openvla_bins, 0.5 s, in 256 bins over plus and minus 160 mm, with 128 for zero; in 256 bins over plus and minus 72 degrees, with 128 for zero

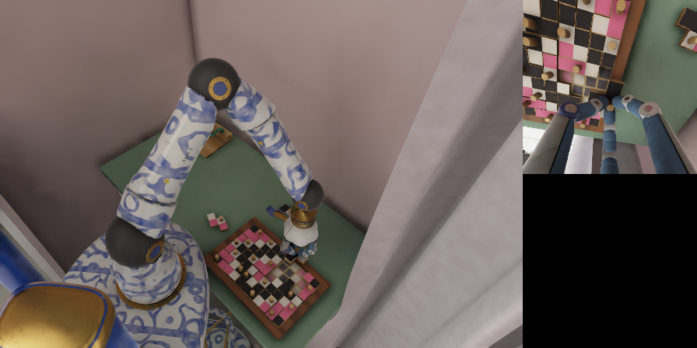R 98 208 1065, -2 64 77, 88 -35 32, 7, tips 0 -11 146, 11 6 146, -10 5 146. Base. Camera 1784, 3 -64 -77

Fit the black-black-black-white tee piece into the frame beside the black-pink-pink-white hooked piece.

116 142 139 129 127 128 0 128 128 128 128 128 128 128 128 128 128 128 128
